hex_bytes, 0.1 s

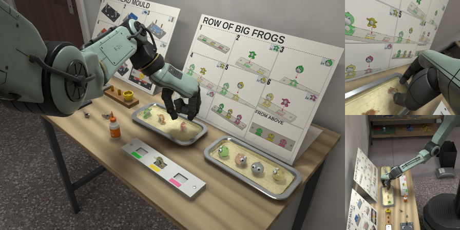R 12 492 700, 0 100 0, 99 0 -15, 13, tips 20 34 148, 21 79 150, 8 52 90, -14 48 80. Camera 551, -2 57 82, 100 3 0

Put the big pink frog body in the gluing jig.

7F6805852800800800E3A800800800800800800800800800800800800
